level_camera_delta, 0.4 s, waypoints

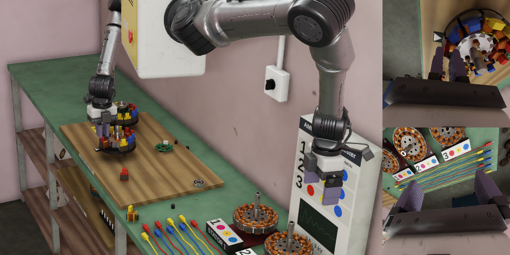R 338 758 1324, 0 100 0, 24 0 -97, 94. L -279 970 2045, 0 100 0, 89 0 46, 14. Base. Camera 1893, 1 42 91, 100 -4 0

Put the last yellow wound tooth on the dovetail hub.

R500500500 L533491407500527500500 B500500500
